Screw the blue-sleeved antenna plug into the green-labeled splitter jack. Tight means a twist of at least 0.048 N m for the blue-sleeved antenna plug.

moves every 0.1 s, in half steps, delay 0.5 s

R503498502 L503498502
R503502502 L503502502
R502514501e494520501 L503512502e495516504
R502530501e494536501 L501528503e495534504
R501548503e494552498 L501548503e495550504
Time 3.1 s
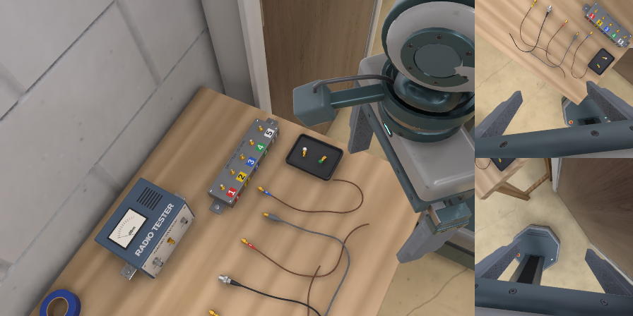C560 R560586417500600500476500597128e564454473 L526608295500600500476500597128e603544257

R501562503e490562493 L501562503e495560504
R501564503e492562494 L502562501e495560504
R503562502e492564497 L502560501e495560504
R503556502e496562499 L502554501e495558504
R503554502e496562502 L503552502e495558504
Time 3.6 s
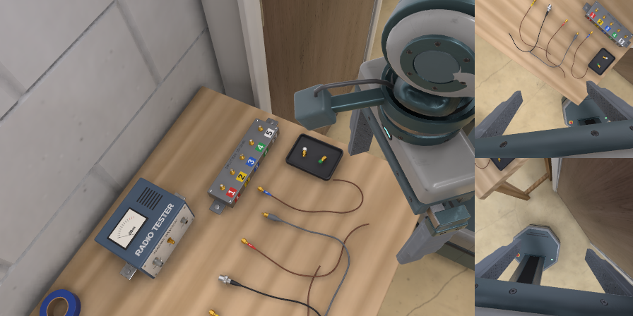C560 R560588417500600500476500597128e564456473 L527610295500600500476500597128e603546257

R503554502e496562502 L503552502e495558504
R502558501e494562501 L503556502e495560504
R502556501e494562501 L502556501e495560504
R502556501e494560501 L502554501e495558504
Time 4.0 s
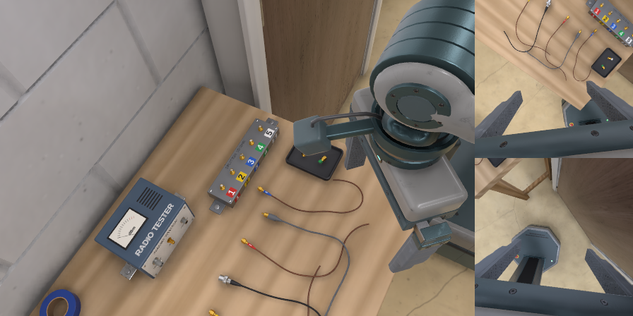C560 R560598417500600500477500597128e563465472 L526620295500600500476500597128e603555257

R502546501e498556506 L501544503e495552504
R503534502e503546509 L501530503e495542504
hold
hold
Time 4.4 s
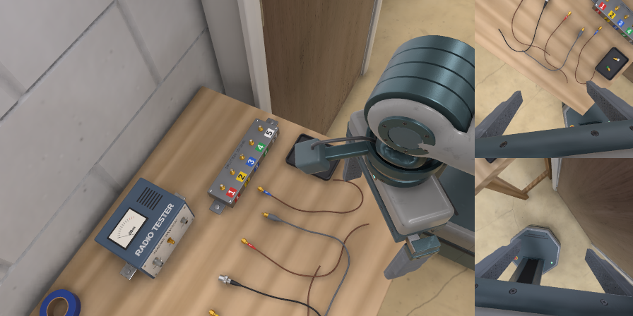C560 R560607417500600500476500597128e563475472 L527629295500600500476500597128e603564257

L503500502
hold
hold
L478500521502508511460
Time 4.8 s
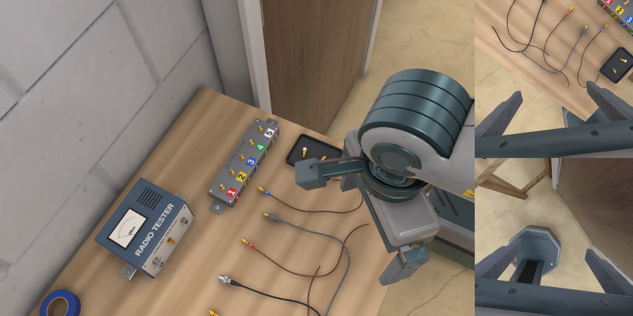C560 R560615417500600500477500597128e564483472 L526637295500600500476500597128e603573257

L450500541504516522460
L420500566507528536460
L403502581508534545460
L398506585510540553460
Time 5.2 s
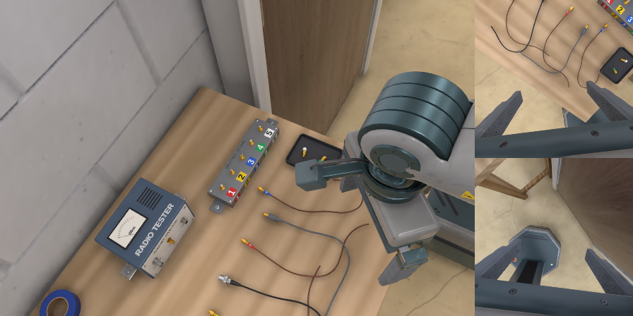C560 R560616417500600500476500597128e564484473 L526637295500600500476500597128e603574257

L399512583510540556469
R502498501 L408516577512542557500e508548506
L415522570512542557500e515552503
L426526561511542558500
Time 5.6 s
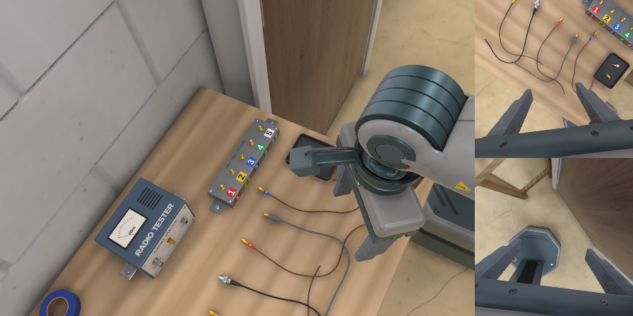C560 R560616417500600500476500597128e564484473 L520638300491600502484496599086e602576259

L435532555511542558500
L445538547511542558500
L454542541512542557500
L466548532512542557500
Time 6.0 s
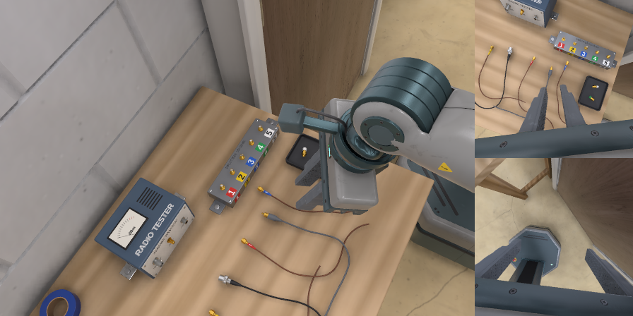C560 R560616417500600500476500597128e564484473 L504640313465593512508490599026e600582261

L476550525511540554500e532560503
L484552513509528543500e522548508
L489552505505516528500
L494538501
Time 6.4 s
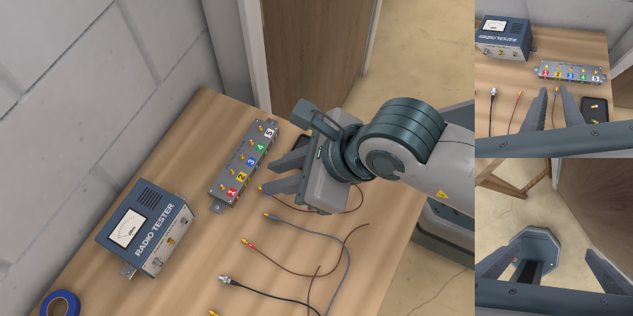C560 R560616417500600500476500597128e564484473 L492645322444578528534490594026e604591261

L499524502500502507500
hold
hold
hold
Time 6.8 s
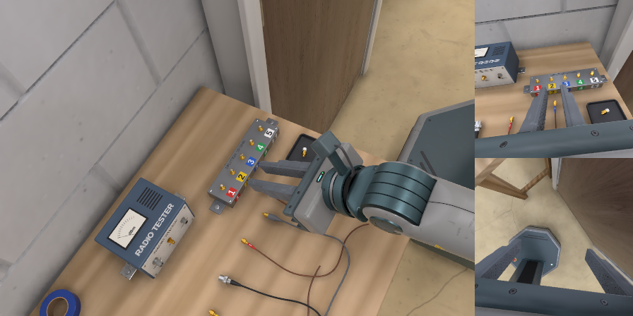C560 R560616417500600500477500597128e564484473 L487653327433558547556497583026e609601261

hold
hold
hold
L502496504
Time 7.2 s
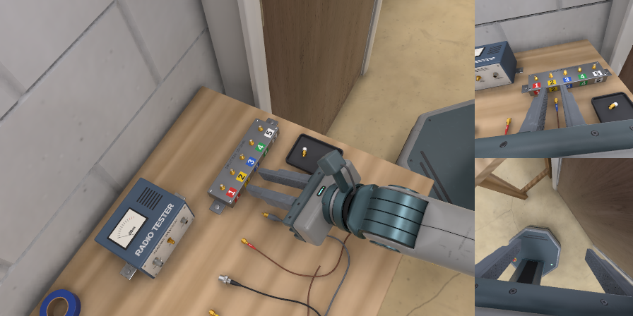C560 R560616417500600500476500597128e564484473 L486658327431553549558500581026e610604262

L504496505
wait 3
L502504501
L502514501502500501500
L502522501
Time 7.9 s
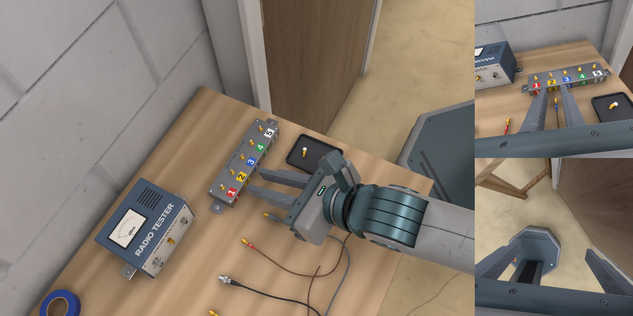C560 R560616417500600500476500597128e564484473 L486658327431553549558500581026e610604262

L503524502
L502516501
L502510501500500500500
hold
hold
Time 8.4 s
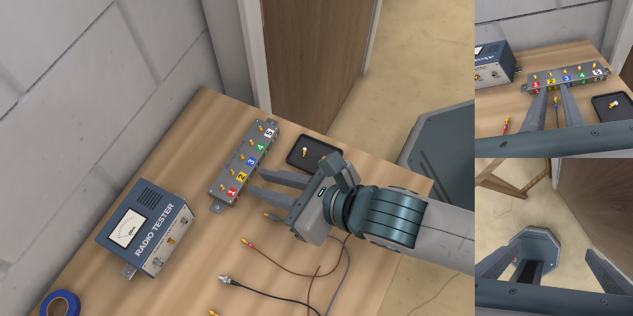C560 R560616417500600500476500597128e564484473 L486660327431553549558500581026e610605263

hold
L502498504500500500474
hold
hold
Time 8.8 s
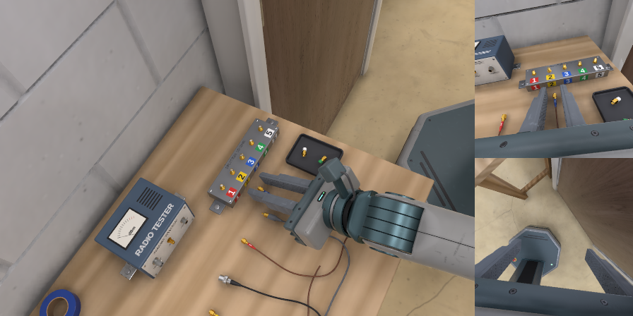C560 R560616417500600500477500597128e564484473 L486663327431552550558500581026e611607264

hold
hold
hold
L501478503505492493500
